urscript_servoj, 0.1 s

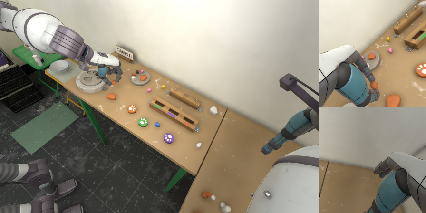R joints 81 46 -47 78 53 -71 21, 894 -395 266, 0 0 -100, 100 1 0, 119, tips 21 -14 152, 30 130 154, 6 130 155. L joints 55 51 -58 128 22 -88 75, 587 180 90, 1 -1 -100, -98 -20 0, 8, tips 21 -39 153, 23 -79 154, 9 -55 79. Torso joints 509. Base. Camera 487 -366 610, 35 48 -80, 87 -49 8
servoj([1.4113, 0.8099, -0.8150, 1.3622, 0.9336, -1.2472, 0.3583]) # right
rq_move(0) # right
set_thumb([0.021, -0.014, 0.152]) # right
set_index([0.030, 0.130, 0.154]) # right
set_middle([0.006, 0.130, 0.155]) # right
servoj([0.9678, 0.8913, -1.0154, 2.2286, 0.3757, -1.5380, 1.3085]) # left
rq_move(238) # left
set_thumb([0.021, -0.039, 0.153]) # left
set_index([0.023, -0.079, 0.154]) # left
set_middle([0.009, -0.055, 0.079]) # left
set_torso([0.509])
set_base([0.000, 0.000, 0.0000])

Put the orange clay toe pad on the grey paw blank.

servoj([1.4156, 0.8109, -0.8139, 1.3651, 0.9333, -1.2506, 0.3592]) # right
servoj([0.9166, 0.9744, -0.9731, 2.2719, 0.3689, -1.5973, 1.4326]) # left
rq_move(255) # left
set_thumb([0.023, -0.046, 0.151]) # left
set_index([0.024, -0.071, 0.152]) # left
set_torso([0.508])
